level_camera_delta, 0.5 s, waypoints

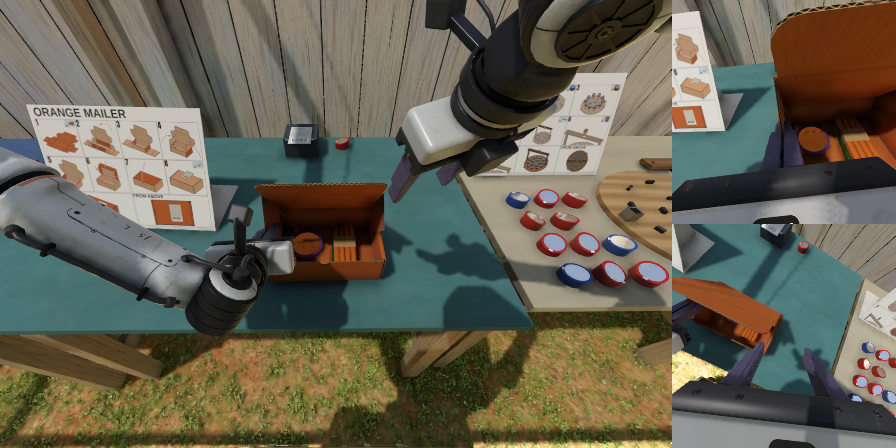R 128 239 296, -1 89 46, 94 -15 31, 72. L -138 402 345, -3 52 85, 100 -3 6, 2. Base. Head 0 48. Camera 510, 0 74 67, 100 0 0

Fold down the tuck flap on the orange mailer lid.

R414431537491415484500 L499501500499500500501 E499499
